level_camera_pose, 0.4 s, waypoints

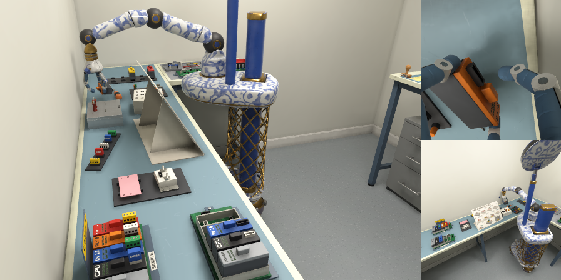R -567 504 1564, 1 100 0, -88 1 47, 79, tips 0 -49 145, 17 9 146, -61 43 144. Base. Camera 578, 0 45 89, 100 0 0
R358626641501600500412501547079t500500500i500500500m500500500 B500500500

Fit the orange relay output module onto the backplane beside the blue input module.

R350622661462592494424473559065t500514498m514485503
